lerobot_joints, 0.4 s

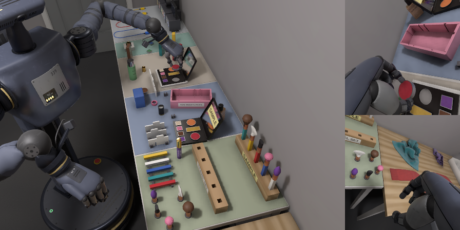R joints 88 62 -72 116 71 -79 45, 529 -240 1040, 0 0 -100, 99 17 0, 16, tips 15 25 124, 15 69 126, 7 44 74, -10 40 66, -22 40 59. L joints 91 123 -97 124 78 -47 0, 325 537 921, 2 14 -99, -100 3 -2, 22, tips 15 -21 124, 15 -71 125, 7 -45 62, -10 -43 56, -22 -42 51. Torso joints 648. Base. Camera 935 -458 1735, -39 60 -70, 86 51 -4
{"right_j1.pos": 88.4, "right_j2.pos": 61.8, "right_j3.pos": -71.8, "right_j4.pos": 116.1, "right_j5.pos": 71.2, "right_j6.pos": -78.6, "right_j7.pos": 44.5, "right_grip.pos": 17, "right_thumb_x.pos": 14.9, "right_thumb_y.pos": 25.1, "right_thumb_z.pos": 124.3, "right_index_x.pos": 15.1, "right_index_y.pos": 68.6, "right_index_z.pos": 125.7, "right_middle_x.pos": 6.6, "right_middle_y.pos": 43.9, "right_middle_z.pos": 74.0, "right_ring_x.pos": -9.7, "right_ring_y.pos": 40.0, "right_ring_z.pos": 65.7, "right_little_x.pos": -21.6, "right_little_y.pos": 39.5, "right_little_z.pos": 59.4, "left_j1.pos": 90.7, "left_j2.pos": 122.7, "left_j3.pos": -97.2, "left_j4.pos": 123.6, "left_j5.pos": 77.6, "left_j6.pos": -46.6, "left_j7.pos": 0.4, "left_grip.pos": 23, "left_thumb_x.pos": 14.5, "left_thumb_y.pos": -21.0, "left_thumb_z.pos": 124.1, "left_index_x.pos": 14.7, "left_index_y.pos": -70.7, "left_index_z.pos": 125.1, "left_middle_x.pos": 6.8, "left_middle_y.pos": -44.6, "left_middle_z.pos": 62.5, "left_ring_x.pos": -10.4, "left_ring_y.pos": -42.8, "left_ring_z.pos": 55.8, "left_little_x.pos": -21.8, "left_little_y.pos": -41.7, "left_little_z.pos": 51.2, "t1.pos": 647.7, "forward.pos": 0.0, "left.pos": 0.0, "turn_left.pos": 0.0}

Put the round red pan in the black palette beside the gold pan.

{"right_j1.pos": 87.6, "right_j2.pos": 61.8, "right_j3.pos": -71.2, "right_j4.pos": 116.2, "right_j5.pos": 70.8, "right_j6.pos": -78.6, "right_j7.pos": 44.5, "right_grip.pos": 17, "right_thumb_x.pos": 15.0, "right_thumb_y.pos": 25.2, "right_thumb_z.pos": 124.3, "right_index_x.pos": 15.1, "right_index_y.pos": 67.6, "right_index_z.pos": 125.6, "right_middle_x.pos": 6.5, "right_middle_y.pos": 44.0, "right_middle_z.pos": 74.2, "right_ring_x.pos": -9.7, "right_ring_y.pos": 39.9, "right_ring_z.pos": 65.7, "right_little_x.pos": -21.4, "right_little_y.pos": 39.5, "right_little_z.pos": 59.4, "left_j1.pos": 91.4, "left_j2.pos": 121.4, "left_j3.pos": -109.8, "left_j4.pos": 121.2, "left_j5.pos": 67.5, "left_j6.pos": -37.2, "left_j7.pos": 5.3, "left_grip.pos": 7, "left_thumb_x.pos": 15.7, "left_thumb_y.pos": -31.4, "left_thumb_z.pos": 122.3, "left_index_x.pos": 16.8, "left_index_y.pos": -60.8, "left_index_z.pos": 123.1, "left_middle_x.pos": 6.8, "left_middle_y.pos": -44.6, "left_middle_z.pos": 62.4, "left_ring_x.pos": -10.7, "left_ring_y.pos": -43.2, "left_ring_z.pos": 55.3, "left_little_x.pos": -21.4, "left_little_y.pos": -41.6, "left_little_z.pos": 51.3, "t1.pos": 650.2, "forward.pos": 0.0, "left.pos": 0.0, "turn_left.pos": 0.0}
